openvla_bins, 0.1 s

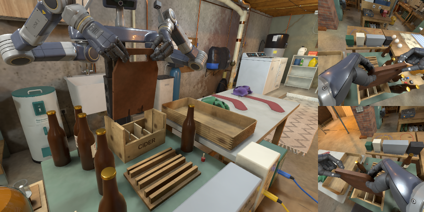R -126 -175 561, 38 43 82, 66 50 -57, 7, tips 15 32 125, 24 54 126, 6 55 125, -10 43 56, -22 42 51. L -27 -206 648, -65 76 -9, -66 -50 56, 7, tips 15 -33 125, 23 -55 125, 7 -56 125, -10 -43 56, -22 -42 51. Base. Camera 463, 3 -93 -36

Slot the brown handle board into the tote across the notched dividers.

129 129 127 128 128 128 0 128 128 128 128 128 128 128 128 128 128 128 128 128 128 128 129 130 127 128 128 128 0 128 128 128 128 128 128 128 128 128 128 128 128 128 128 128 128 128 128
